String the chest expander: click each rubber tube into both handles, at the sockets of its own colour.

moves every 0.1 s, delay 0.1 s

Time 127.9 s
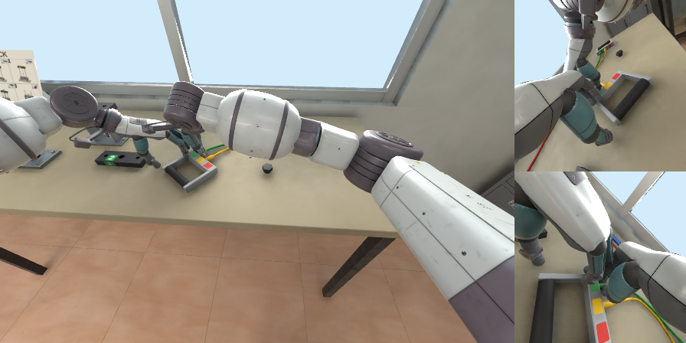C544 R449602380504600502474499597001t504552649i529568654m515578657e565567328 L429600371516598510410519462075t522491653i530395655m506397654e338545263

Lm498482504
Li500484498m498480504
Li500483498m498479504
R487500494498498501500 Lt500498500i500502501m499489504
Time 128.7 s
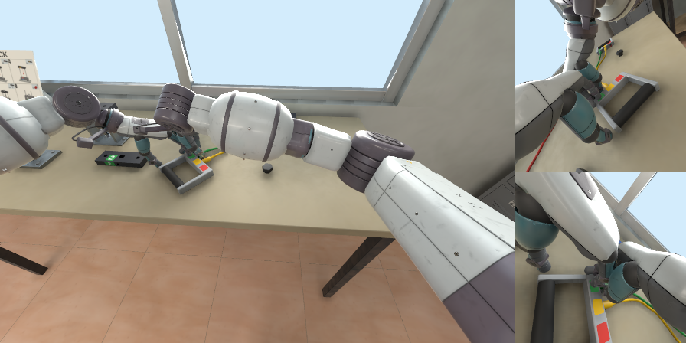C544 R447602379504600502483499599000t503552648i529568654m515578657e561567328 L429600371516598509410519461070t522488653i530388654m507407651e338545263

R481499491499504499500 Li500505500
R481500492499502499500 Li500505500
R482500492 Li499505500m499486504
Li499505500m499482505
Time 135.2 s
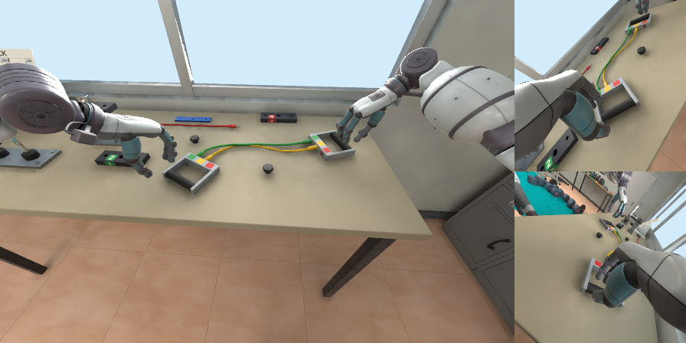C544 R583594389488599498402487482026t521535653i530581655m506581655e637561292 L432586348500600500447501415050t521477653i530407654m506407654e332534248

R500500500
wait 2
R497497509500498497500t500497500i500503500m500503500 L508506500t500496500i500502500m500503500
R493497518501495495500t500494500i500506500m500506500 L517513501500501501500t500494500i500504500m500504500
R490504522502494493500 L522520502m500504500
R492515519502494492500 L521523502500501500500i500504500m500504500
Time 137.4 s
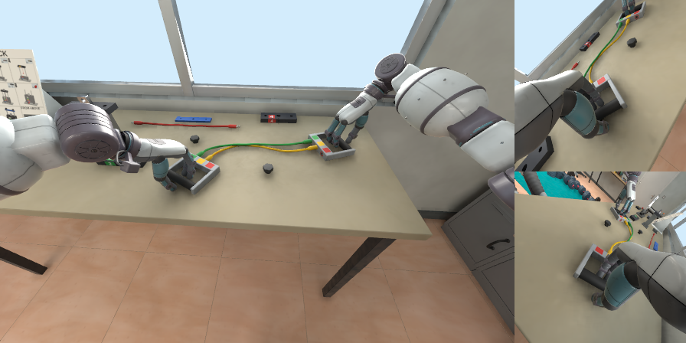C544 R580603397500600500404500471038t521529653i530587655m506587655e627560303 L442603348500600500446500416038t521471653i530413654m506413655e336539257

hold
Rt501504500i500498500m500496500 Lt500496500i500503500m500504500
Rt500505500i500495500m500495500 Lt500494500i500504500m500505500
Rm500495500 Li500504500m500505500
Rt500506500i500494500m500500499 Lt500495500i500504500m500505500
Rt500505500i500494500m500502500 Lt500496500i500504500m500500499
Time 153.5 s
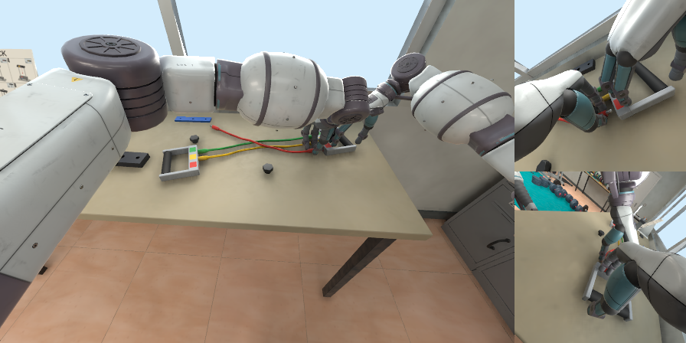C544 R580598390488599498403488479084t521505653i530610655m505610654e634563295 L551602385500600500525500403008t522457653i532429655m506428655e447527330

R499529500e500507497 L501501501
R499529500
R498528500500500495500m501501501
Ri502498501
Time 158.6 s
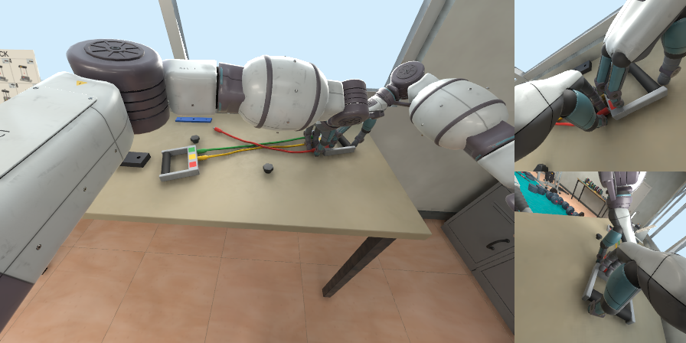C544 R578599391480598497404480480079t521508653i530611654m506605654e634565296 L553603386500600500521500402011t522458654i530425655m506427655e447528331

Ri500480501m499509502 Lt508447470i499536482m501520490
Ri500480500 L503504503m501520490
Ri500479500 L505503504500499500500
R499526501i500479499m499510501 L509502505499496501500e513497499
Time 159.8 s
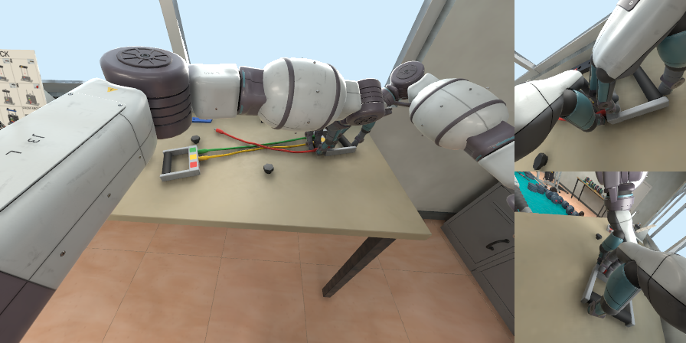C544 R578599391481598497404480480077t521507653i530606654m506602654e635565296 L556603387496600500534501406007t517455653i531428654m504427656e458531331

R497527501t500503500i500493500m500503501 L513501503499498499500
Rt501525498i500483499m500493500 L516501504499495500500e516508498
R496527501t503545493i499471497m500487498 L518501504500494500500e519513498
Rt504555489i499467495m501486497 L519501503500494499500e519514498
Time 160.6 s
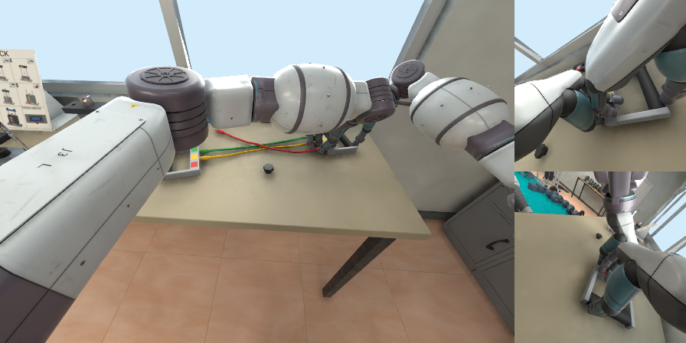C544 R579599391482598497404481481068t522507653i529604654m507587651e635565296 L558603388495600499546501411006t512454652i531430654m503424657e464537330

Rt501521499i500487500m499507502
Rt500513500i500492501m500507502
Rt500510500i501495501m500506501
Ri501496501
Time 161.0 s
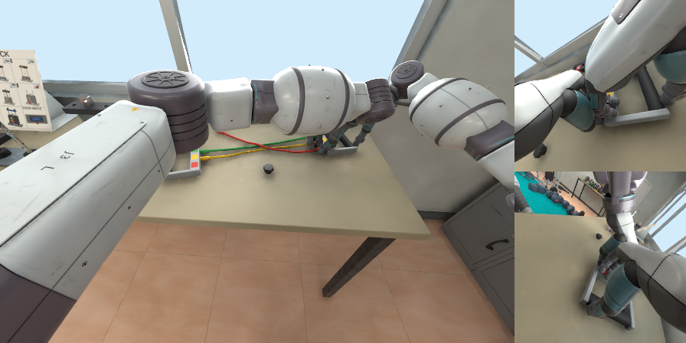C544 R579599391481598496404481480073t522505653i529603654m506594654e635565296 L558604388496600500546502411006t511454652i531430654m503424657e464538330

R497525501t499510501i500498501m500505501 L512501501499505500500
R502521502t499506501i500504501m500510501 L507501500499512499500
R507516503t499501500i500509501m500516501 L501501499499517499500e476510502
R510511504t499498500i500509501m500516501 L496501499499519499500
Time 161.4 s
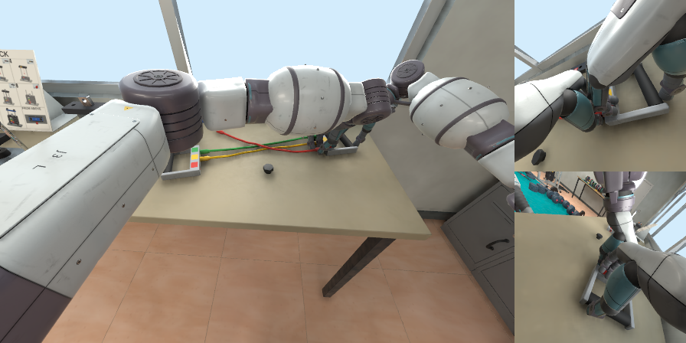C544 R579599390482598497404482480076t523506654i529606654m506599654e634565296 L558603387496600500537501407007t514454652i531429654m503426656e460538330

R509508503i500506500m500514500 L495501499499515499500
Ri500502500m500511500 L496501499
Ri500497500m499508500
Ri500494501m499506501
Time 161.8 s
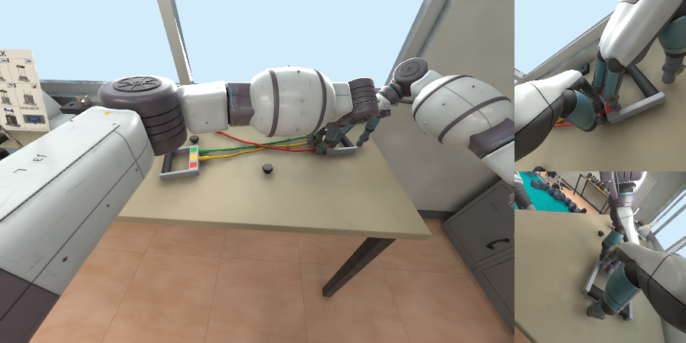C544 R582600391484599497403484480092t522503653i530619654m506613654e634564295 L556603386497600500522501402007t517455653i531428655m504427656e451540330

R500506501i500492501
Ri500491501
R500503501t500503500i500492501m499497501 Lt511451474i497532484m503521489
R501497502t500507500i500490501m499493501 Lt508473489i498516493m503510494
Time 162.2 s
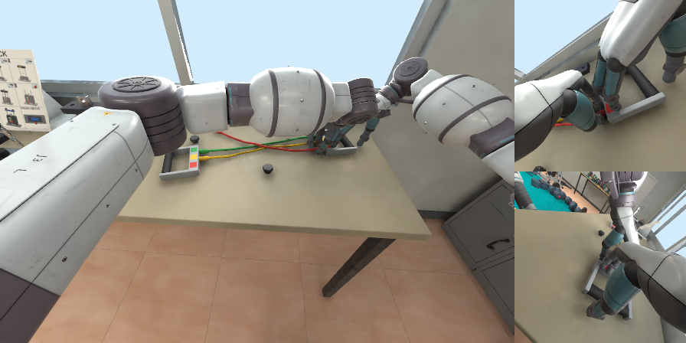C544 R582600391485599498403485479093t522503653i530619654m506614654e634564295 L556603386497600500522500402007t517455653i531428655m504427656e451540330

R501491502t500510500i500488501m500489500 Lt506500499i499498499m502497498
R502486501t500511500i500488500m500488500 L500500500t505510500i499491500m502492498
R500484500t500510500i500489500m500489500 L500496500500501500500t506511500i499490500m501491498
R497485501500501499500t500510500i500489500m500489500 L500489500t504511500i499491500m501492499
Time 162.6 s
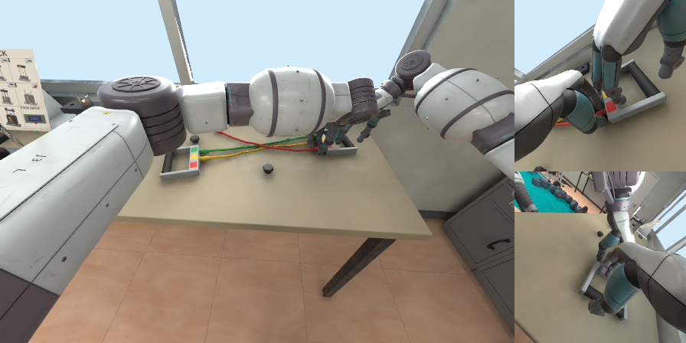C544 R583595391487599498403487480069t522513653i530604655m506602655e635562295 L556603386497600500521500402016t520460653i530423654m505423654e451540330

R494485502t500509500i500489500m500489500e500492502 L498480500t501504500i499497500m501496500
R491485503500502500500t500509500i500489500m500489500e499493504 L496470499m500500501
R490487503500503500500t500509500i500489500m500494500e499494503 L486466496500502500500t499498500i500502500
R488488503500504500500t500508500i500495500m500495500 L471469490500506500500
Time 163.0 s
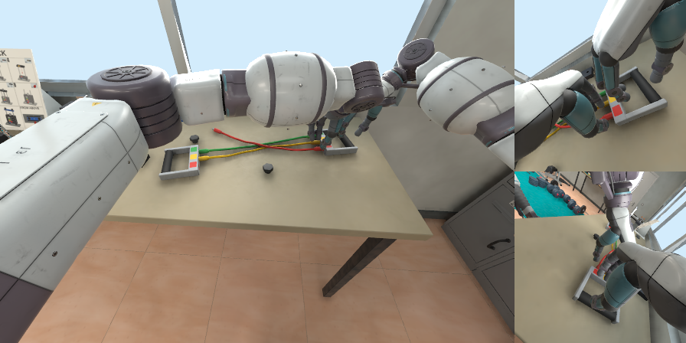C544 R580589392488599498402488482045t522524653i530591655m506589655e634559296 L554593386498600500521500402029t522467653i529418654m506417654e449536330

R487491502500505500500t500503500i500496500 L456478486500510500500m500501500
R486496502499506500500t500499500i500499500m500499500 L448490484500513499500
R486499502499508500500t500507498i500493499m500496499 L445498483500515499500e426501487
R487500502500508500500t500501500i500499500m500499500 L445501483500516499500e425501482
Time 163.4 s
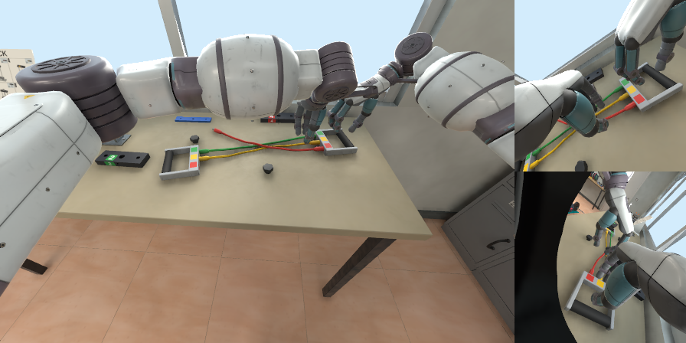C544 R575586393488599498401488488036t522529653i530586655m506586655e634558297 L539585381498600501508501400026t522465653i530419654m506418654e429533329

R483500503500510500500t500506499i500497499m500498499 L445500482500516499500e428502478
R475500504499515500500t500498500i500503500m500502500 L445501482500516499500e428504473
R469501505499518500500t500499500 L444501483500516499500e430504468
R467501505500519500500 L443501483500516499500e434504464
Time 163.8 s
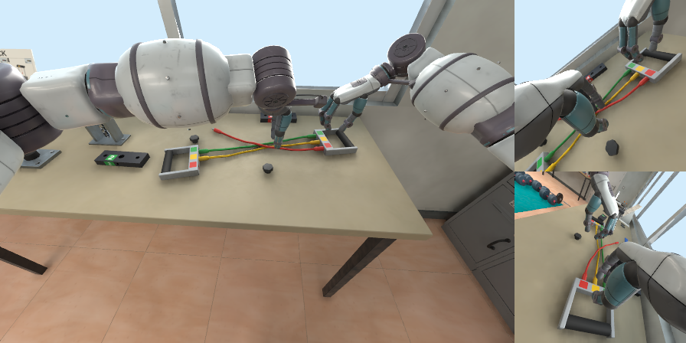C544 R566585394489599499401489508031t522533653i530584654m506584654e635559296 L514585373500600503482503402026t522465653i530419654m506418654e399533321

R467501505500519500500 L444501482500516499500e434504459
R468502504500519500500 L445501482500516499500e439504456
R468501504500518500500 L444500483501516499500e441503451
R468501505500518500500 L444500483501516499500e446502449
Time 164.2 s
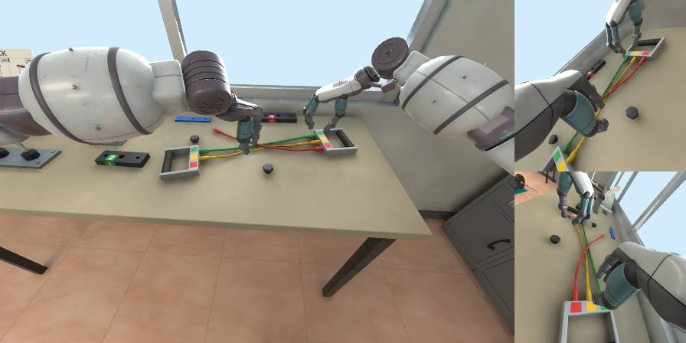C544 R553586397490599501407490534034t522531653i530585654m506586654e635560295 L491585367502600504460505408026t522465653i530419654m506418654e372535305

R467502505499519500500 L444501483500516499500e450502447
R467501505499519500500 L445500484500516499500e455501446
R467501505500519500500 L444500484500516499500e460501445
R467502505500519499500 L444500483500516499500e465501445
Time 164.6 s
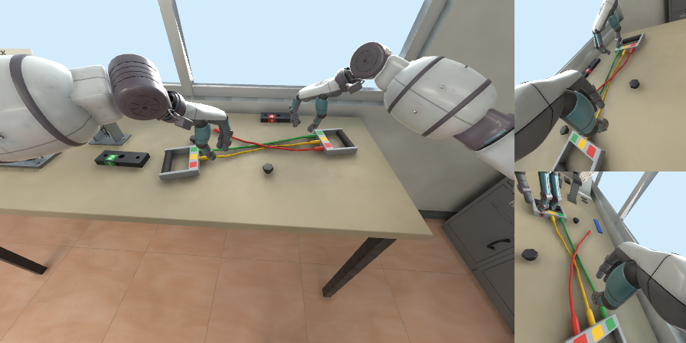C544 R539586399491600501419492558034t522531653i530585654m506586654e634559297 L468585360504600505440507420026t522465653i530419654m506418654e351535283

R467502504500519499500 L444500483500516499500e469501446
R467500505500518499500 L444501484500516499500e474501449
R468502505500518500500 L444502484500516499500e478503451
R467501506500519500500 L444500485500516499500e481502453
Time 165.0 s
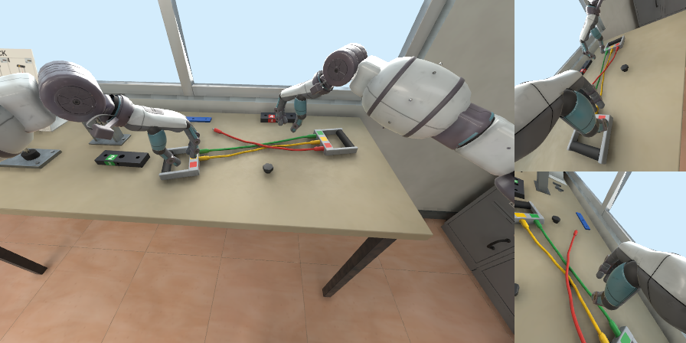C544 R526587401493600503438494578034t522531653i530585654m506586654e628558302 L445584353507600505424509436026t522465653i530419654m506418654e337535261

R467502504499519499500 L444500484500516499500e486502459
R467501504499519499500 L444501483500516499500e489502463
R467501506500519499500 L445501484500515499500e491499467
R467502505500519499500 L448501485500514500500
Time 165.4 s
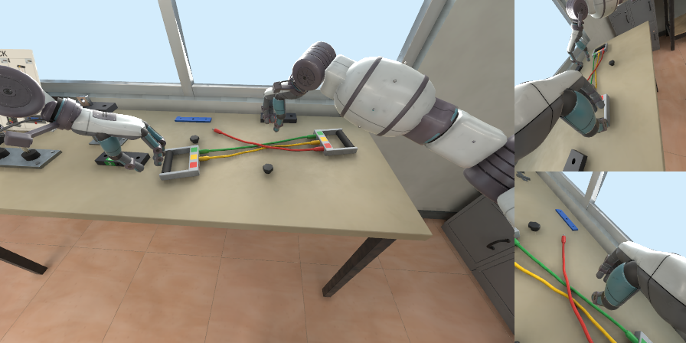C544 R514588403494600503458495591034t522531653i530585654m506586654e619558310 L425584347510599505412511453026t522465653i530419654m506418654e331537243

R467502505499518499500 L454500487500513500500
R467501505499518499500e462496520 L460501489499512500500
R467502506499519499500e460495520 L467501491499510500500
R468501506499519498500 L473501493500508500500
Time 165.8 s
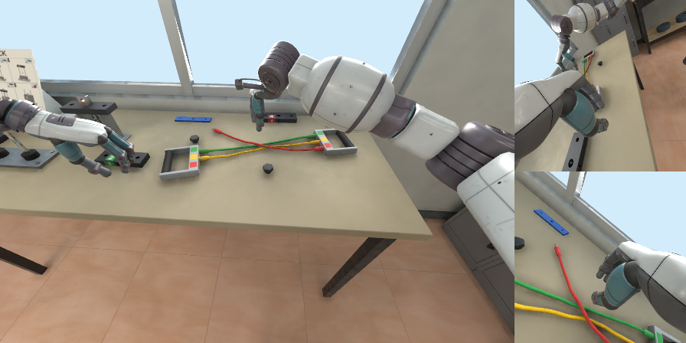C544 R499588406496600503487497599034t522531653i530585654m506586654e604558318 L405584341512599504405512472026t522465653i530419654m506418654e328536233

R468503505499519498500 L482501495500505500500
R467501505500519499500 L492500498
R467502505499519499500
R468502505499518498500e449494513
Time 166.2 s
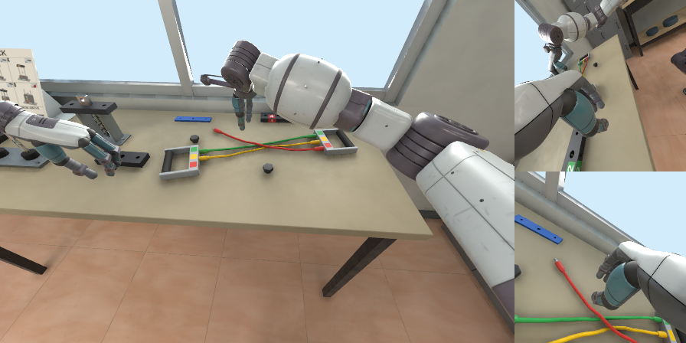C544 R487588408497600502511498599034t522531653i530585654m506586654e586557325 L398584339513599504403513478026t522465653i530419654m506418654e328536230

R468501505499518498500e449492511
R468501505499518499500e449493508
R471501504499516499500
R476501504500513499500
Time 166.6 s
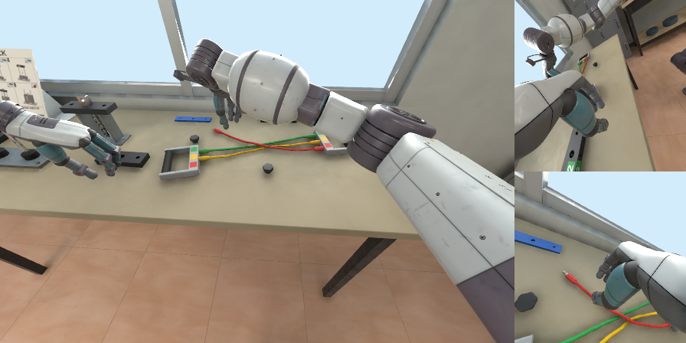C544 R474589410499600500537500593034t522531653i530585654m506586654e565555330 L398584339512599503403513478026t522465653i530419654m506418654e328536230

R485501502500509499500
R493501501500505499500
hold
hold
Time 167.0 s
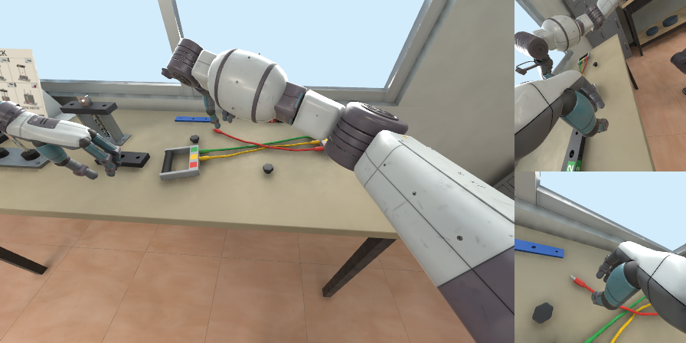C544 R467590411500600500550500586034t522531653i530585654m506586654e553553331 L398584339512599503403513478026t522465653i530419654m506418654e328536230

hold
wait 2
L500499498
L500499497
hold
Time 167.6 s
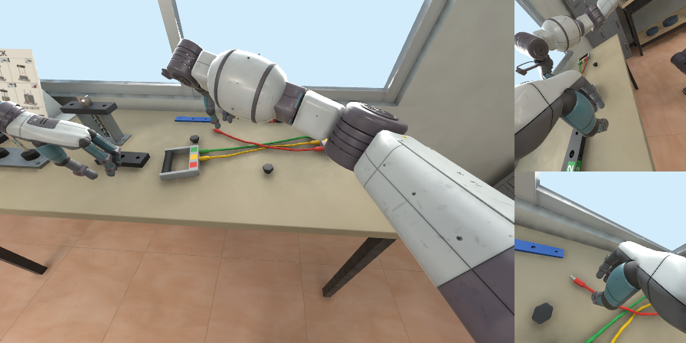C544 R467590411500600500550500587034t522531653i530585654m506586654e553554331 L398584339512599503403513478026t522465653i530419654m506418654e328536230

hold
R500500500
hold
R498502503t500502500i500498500m500497500 Lt500505500i500495500m500496500
R492507508500502500500t500503500i500497500m500496500 Lt500508500i500492500m500492500
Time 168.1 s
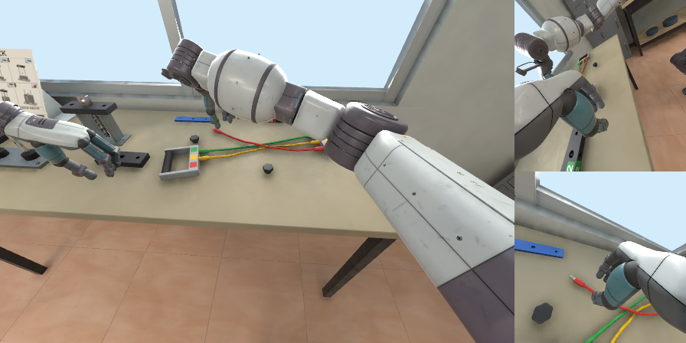C544 R467590411500600500550500587034t522531653i530585654m506586654e553554331 L398584338512599503403513478026t522465653i530419654m506418654e328536230

R486513513500505500500i500499500m500499500 Lt500511500i500489500m500489500
R483517515501506500500t501519495i500489497m500495498 Lt500512500i500489500m500488500
R485519514501505500500t500501500i500499500m500499500 Lt500512500i500489500m500489500
R490520510501503500500t501509498i500494499m500496499 Lt500512500i500489500m500489500
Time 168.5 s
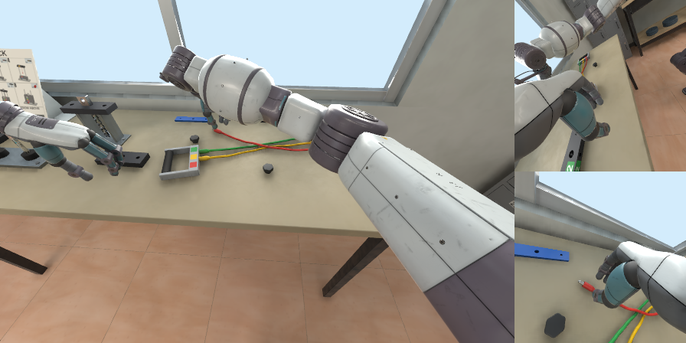C544 R461595416500600500556500583018t522541651i530579653m506581653e544554331 L398584338512599503403513478051t522478653i530406654m506406654e328536230

R495519507501502500500t499491503i500506502m500502501e489504498 Lt500512500i500489500m500489500
R498517503i500503501m500501501 Lt500511500i500489500m500489500
R499513501i500503501
hold
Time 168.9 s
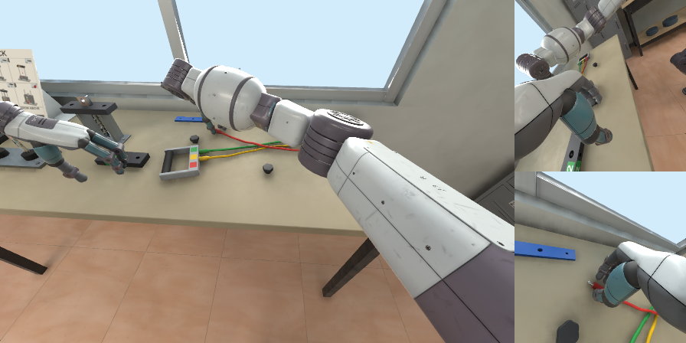C544 R459603419500600500558500582025t521536653i530582654m506582654e538556330 L398584338512599503403513478079t521492653i530393654m506392654e328536230

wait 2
Rt501501500m500498500
Rt501505500i500496500m500495500
Rm500495500
Ri500496500m500495500
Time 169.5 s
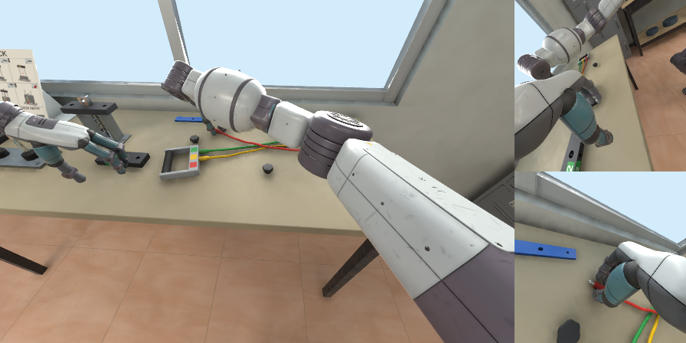C544 R459603419500600501558500582023t521537653i530581654m506580655e538557330 L398584338512599503403513478083t521494653i530390654m506390654e328536230

Rt501505500i500496500m500495500
Rt500505500i500496500m500495500
R501504501t501506500i500496500m500494500
Rt500507499i500495500m500494499
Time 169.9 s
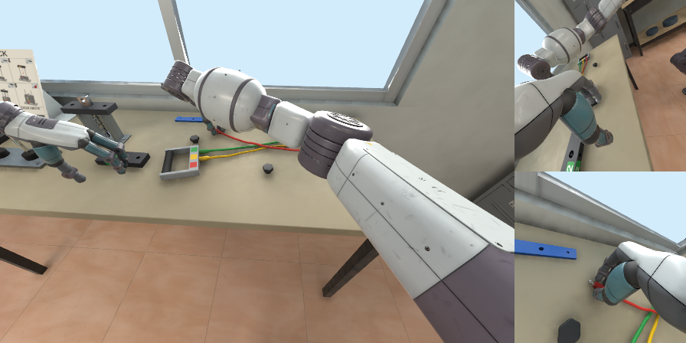C544 R459603419500600501558500582015t521539654i530575654m506574655e538557330 L398584338512599503403513478083t521494653i530390654m506390654e328536230

Rt500502499i500495500m500500499
Rt500504499i500499500m500498499
Rt501514496i500495498m500495498
Rt503525492i499489495m501491497
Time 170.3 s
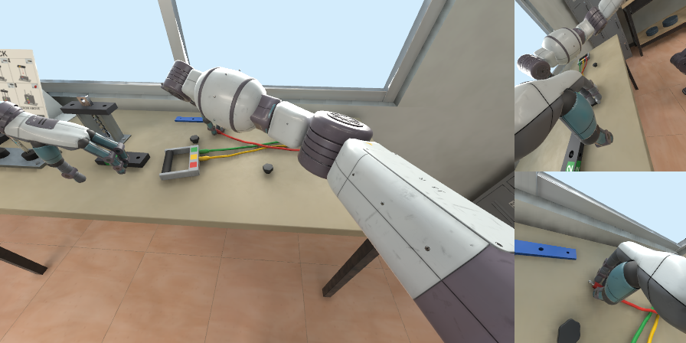C544 R459603419500600501558500582012t521540654i530572655m506572654e538557330 L398584338512599503403513478083t521494653i530390654m506390654e328536230

R501503500t504533487i499483492m501489495
R501498500t504532488i499483493
R502490500
R503479499500498500500t503530488
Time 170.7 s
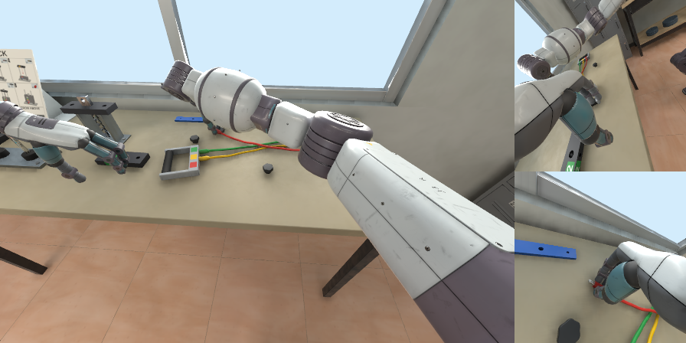C544 R459603419500600501558500582008t521543653i529571654m506571655e538557330 L398584338512599503403513478083t521494653i530390654m506390654e328536230

R505469497500495500500
R506461495500491500500e519481505
R507455495500488500500e523478505
R510452493499486500500e525478505
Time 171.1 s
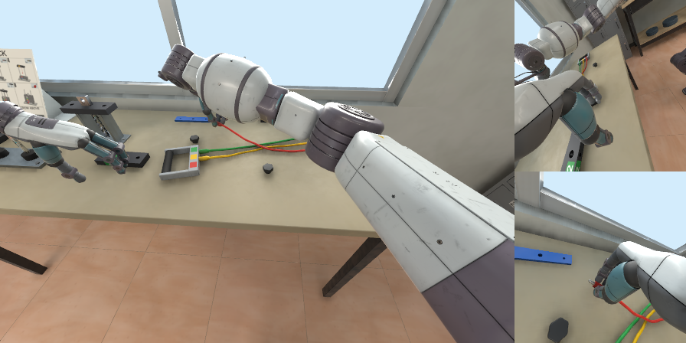C544 R461591418500600501552499586008t521543653i529572654m506571655e543552331 L398584338512599503403513478083t521494653i530390654m506390654e328536230

R511452490499485500500e529480503 L501500501
R507463478499485500500e531488501 L506501504
R501479466499485500500e528497500 L512503508
R493501458499485500500e525510498 L517505511
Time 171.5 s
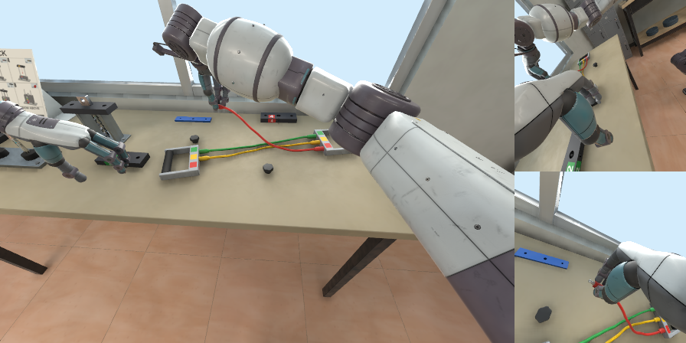C544 R464572412500600501533499594008t521543653i529572654m506571655e555544332 L399584339512599503403513478083t521494653i530390654m506390654e328536231

R488516457499485500500e520517497 L519505513
R487526455499485500500e519522496 L521506514
R491527455499485500500e520521495 L523506514
R498526454499485500500e524520494 L523506514
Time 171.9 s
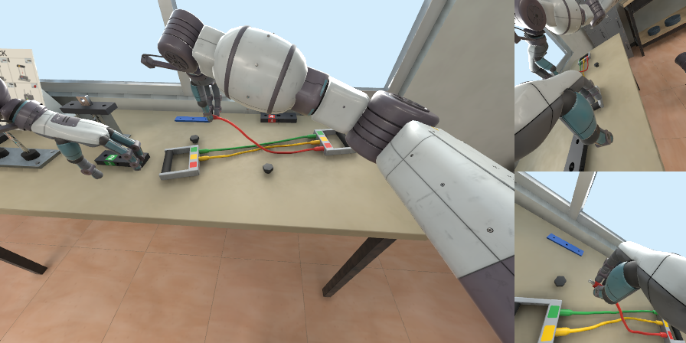C544 R461576395500600501512499599008t521543653i529572654m506571655e564550331 L407586344512599503403513478083t522494653i530390654m506390654e329537238

R505523454499485500500e529520492 L522505514
R510524457498486500500e530520491 L521505513
R511524464498488500500e528518491 L520505513
R508527472499491500500e521517492 L518505512
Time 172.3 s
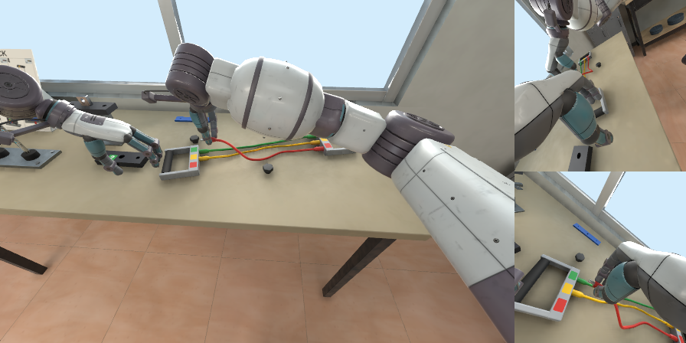C544 R462586376500600502490499600008t521543653i529572654m506571655e575558328 L416589349512599503403512478083t522494653i530390654m506390654e332538247

R504529480499494500500 L516504510
R501528487 L514503509
R499524493 L512503508
R498520496 L511503507
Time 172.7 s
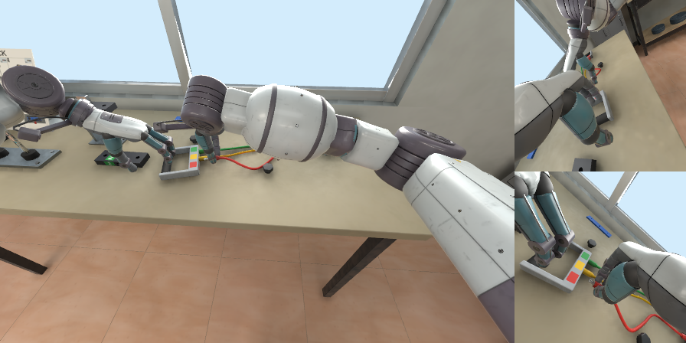C544 R464596367500600501481499598008t521543653i529572654m506571655e582565325 L423590354512599503403512478083t522494653i530390654m506390654e334539253

R498516499t502529489i500482493 L509503506
R499510500 L506502504
hold
hold
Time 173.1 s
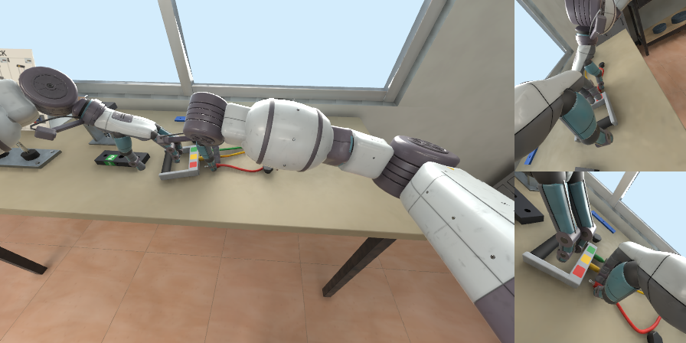C544 R463603366500600501481499598008t521543653i529572654m506571655e582568324 L427591356512599503403512478083t522494653i530390654m506390654e336540257

R500503500
hold
hold
hold
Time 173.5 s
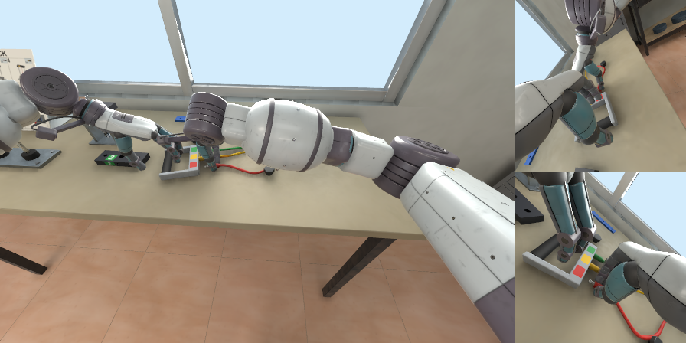C544 R463603366500600501481499598008t521543653i529572654m506571655e582568324 L427591356512599503403512478083t522494653i530390654m506390654e336540257

hold
L501501501
R498500499 L506506503500501500500
R496497499 L512511506e506501513
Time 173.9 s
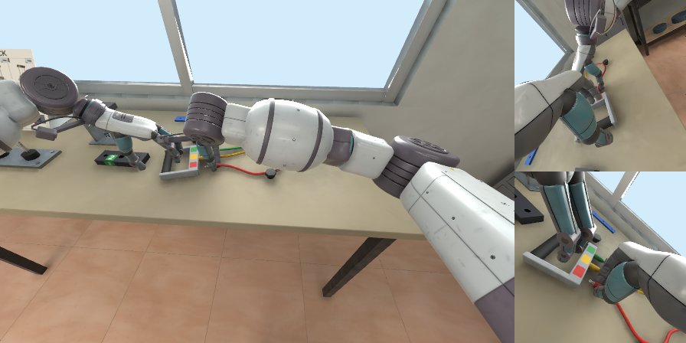C544 R463603366500600501481499598008t521543653i529572654m506571655e582568324 L427591356512599503403513478083t522494653i530390654m506390654e336540257

R495497499500499500500 L515514507499502500500e507503515
R496497500500498500500 L515513507e506503513
R496499499 L510516503500501500500
R496499499500498500500 L504518501
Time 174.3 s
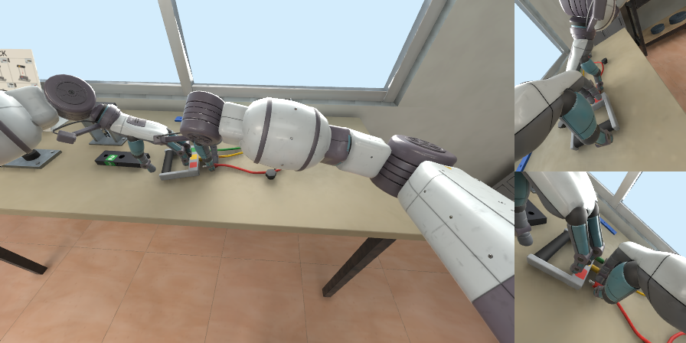C544 R461602366500600500480500598008t521543653i529572654m506571655e580568324 L433597359512599502403512480083t522494653i530390654m506390654e338542262

L500520500
L499524500
R500502502 L499525500
L500524500m500500502
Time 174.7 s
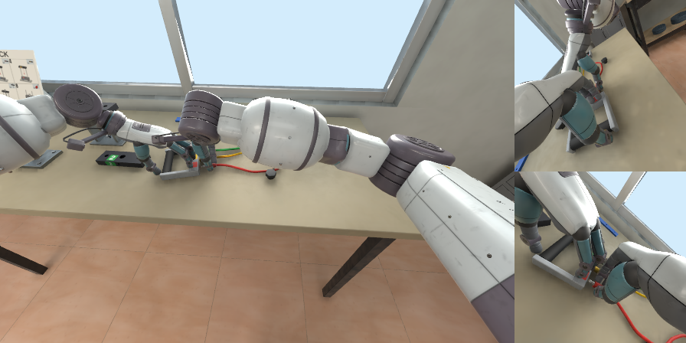C544 R460601366500600501478499598008t521543653i529572654m506571655e580568325 L434600360516599504403516480084t522494653i530389654m506390653e338544263

Li500501501
Lm500500503
hold
Li500501501m500500503
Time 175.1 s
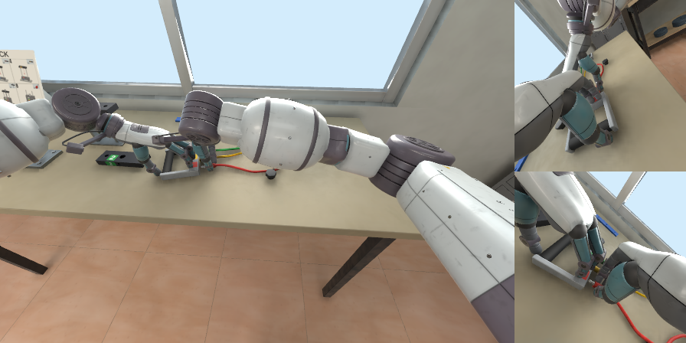C544 R460602366500600501478499598008t521543653i529572654m506571655e580568325 L434600360519598505404519480084t521494653i530389654m506389653e338545262

R500502504 Lm500500503
R500503505 Lm500500504
hold
hold
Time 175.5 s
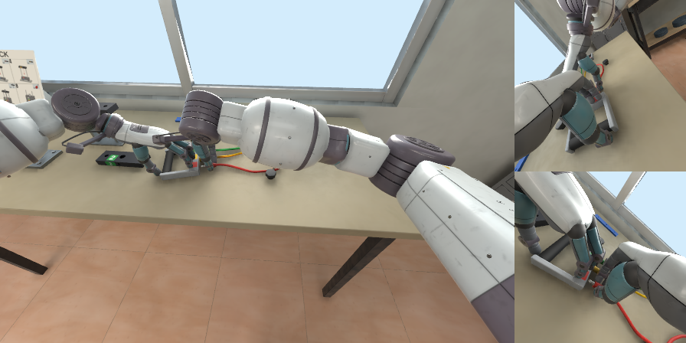C544 R460602367500600501478499598008t521543653i529572654m506571655e580568325 L434600360519598505404520480084t521494653i530390655m506390653e338545262

hold
R498502503e500497501
R497502502e498496502 Lm499498504
R495502502
